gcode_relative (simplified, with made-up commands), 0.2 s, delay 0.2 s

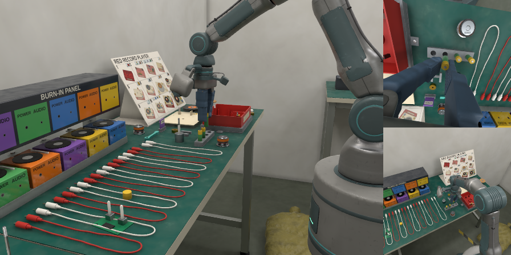R 540 -109 79, 0 3 -100, 25 97 3, 13. Base. Camera 272 995 382, 26 -92 -29, -96 -27 -1

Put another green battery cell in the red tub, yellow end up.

G91 G1 X-19.6 Y-36.1 Z8.6 A0.0 B0.0 C0.0 S0.0
